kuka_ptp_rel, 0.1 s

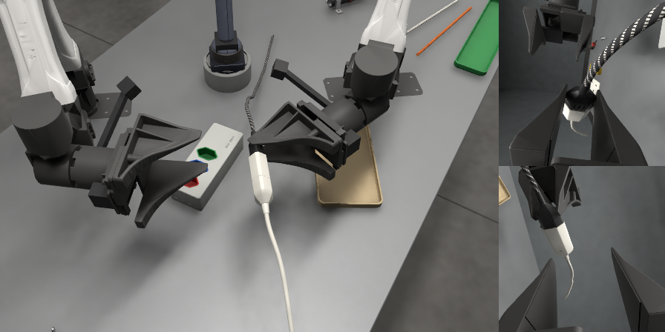R joints 11 8 140 -63 26 96, 365 -62 202, 25 97 3, 3 -4 100, 68. L joints 26 -5 154 -53 58 85, 334 23 164, 53 -85 -9, -2 9 -100, 34. Camera 763 -32 683, -60 6 -79, 10 99 0

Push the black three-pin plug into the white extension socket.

R: PTP_REL {A1 -0.39, A2 -0.38, A3 0.26, A4 0.33, A5 -0.78, A6 0.10}
L: PTP_REL {A1 0.58, A2 0.98, A3 -2.53, A4 4.33, A5 1.94, A6 -3.49}
L: GRIP(24.5)
